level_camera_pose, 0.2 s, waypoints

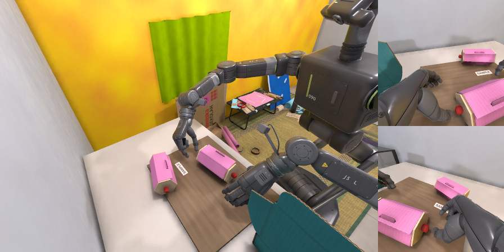R -20 523 524, 36 85 -39, -73 0 -68, 21, tips 15 21 124, 15 72 126, 7 43 74, -10 40 66, -21 39 60. L 120 509 351, -35 86 38, 74 0 68, 74, tips 15 -2 124, 21 -91 125, 4 -91 125, -13 -93 121, -27 -94 108. Base. Camera 576, -3 60 80, 100 6 0
R495631381536585461427500432021t500500500i500500500m500500500r500500500l500500500 L530627338465586538574500568074t500500500i500500500m500500500r500500500l500500500 B500500500

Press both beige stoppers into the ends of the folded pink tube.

R495631381536585461427500432022t500499501r500500499 L529631337464585539573500568074i500501500
